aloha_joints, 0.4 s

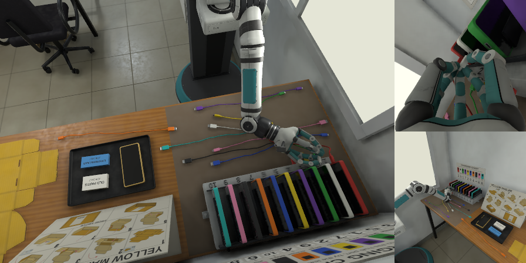R joints 4 62 76 125 69 48, 861 143 917, 69 72 9, -13 24 -96, 3, tips 0 -14 145, 33 -11 146, 9 6 148, -2 3 149, -8 -5 148. Torso joints 574. Base. Camera 977 -294 1599, -38 6 -92, 20 98 -2
[0.062, 1.082, 1.330, 2.183, 1.204, 0.846, 0.02, 0.000, -0.014, 0.145, 0.033, -0.011, 0.146, 0.009, 0.006, 0.148, -0.002, 0.003, 0.149, -0.008, -0.005, 0.148, 0.574, 0.000, 0.000, 0.000]

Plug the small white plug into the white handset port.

[0.062, 1.097, 1.303, 2.180, 1.199, 0.857, 0.00, 0.000, -0.009, 0.143, 0.027, -0.008, 0.144, -0.002, -0.001, 0.141, 0.005, -0.007, 0.143, 0.003, 0.001, 0.141, 0.574, 0.000, 0.000, 0.000]
